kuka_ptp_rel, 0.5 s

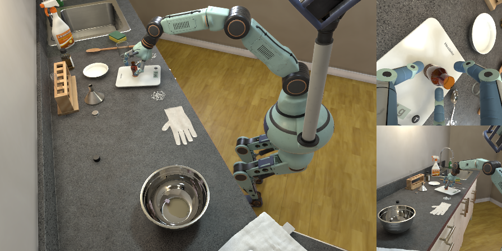R joints 0 34 60 5 44 52, 728 17 66, 52 6 -85, 52 -81 26, 61, tips 0 -39 147, 33 19 146, -33 19 147. Torso joints 161. Camera 231 1058 838, 15 -67 -73, -98 -20 -1

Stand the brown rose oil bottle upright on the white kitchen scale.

PTP_REL {A1 0.07, A2 -1.22, A3 -0.45, A4 -0.07, A5 1.66, A6 0.09}
GRIP(75.6)
SET_thumb({thumb_x 0.0, thumb_y -7.3, thumb_z 0.0})
SET_index({index_x 5.4, index_y 3.4, index_z 0.1})
SET_middle({middle_x -4.7, middle_y 2.3, middle_z 0.1})
